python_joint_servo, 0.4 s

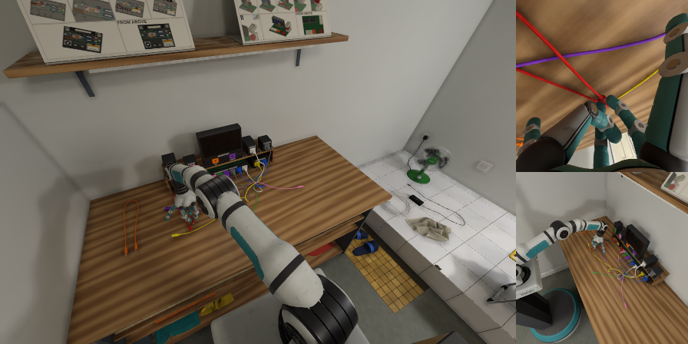R joints -18 74 45 5 78 -166, 672 219 33, -31 -1 -95, -95 -3 31, 22, tips 0 28 100, 111 -36 130, 9 11 147, -11 10 148, -111 -36 130. Torso joints 714. Base. Camera 20 155 865, 67 -30 -68, -41 -91 0
arm.servo_j([-0.309, 1.300, 0.781, 0.088, 1.366, -2.900])
arm.gripper.move(0.022)
arm.move_thumb(0.000, 0.028, 0.100)
arm.move_index(0.111, -0.036, 0.130)
arm.move_middle(0.009, 0.011, 0.147)
arm.move_ring(-0.011, 0.010, 0.148)
arm.move_little(-0.111, -0.036, 0.130)
torso.move(0.714)
base.move(0.000, 0.000, 0.000)

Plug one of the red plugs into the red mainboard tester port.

arm.servo_j([-0.310, 1.282, 0.792, 0.088, 1.374, -2.899])
arm.gripper.move(0.007)
arm.move_thumb(0.000, 0.028, 0.099)
arm.move_index(0.111, -0.037, 0.130)
arm.move_middle(-0.001, 0.007, 0.143)
arm.move_ring(0.000, 0.009, 0.144)
arm.move_little(-0.110, -0.036, 0.130)
